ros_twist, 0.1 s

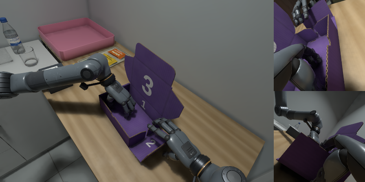R 520 -192 63, 11 68 -73, 12 72 69, 96, tips 17 -13 122, 29 106 123, 6 107 125, -18 107 121. L 524 27 19, 0 -1 -100, -30 95 -1, 62, tips 17 -8 124, 27 -87 125, 6 -86 125, -16 -86 121. Base. Camera 258 -290 551, 54 46 -70, 70 -71 8

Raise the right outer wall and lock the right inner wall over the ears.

right_twist: {linear: {x: 0.026, y: 0.119, z: 0.027}, angular: {x: 0.26, y: -0.05, z: 0.00}}
right_gripper: {position: 0.096}
right_thumb: {thumb_x: 0.000, thumb_y: 0.000, thumb_z: 0.000}
right_index: {index_x: 0.000, index_y: 0.000, index_z: 0.000}
right_middle: {middle_x: 0.000, middle_y: 0.000, middle_z: 0.000}
right_ring: {ring_x: 0.000, ring_y: 0.000, ring_z: 0.000}
left_twist: {linear: {x: 0.000, y: 0.000, z: 0.000}, angular: {x: 0.00, y: 0.00, z: 0.00}}
left_gripper: {position: 0.066}
left_thumb: {thumb_x: 0.000, thumb_y: 0.000, thumb_z: 0.000}
left_index: {index_x: 0.000, index_y: 0.000, index_z: 0.000}
left_middle: {middle_x: 0.000, middle_y: 0.000, middle_z: 0.000}
left_ring: {ring_x: 0.000, ring_y: 0.000, ring_z: 0.000}
cmd_vel: {linear: {x: 0.000, y: 0.000}, angular: {z: 0.00}}
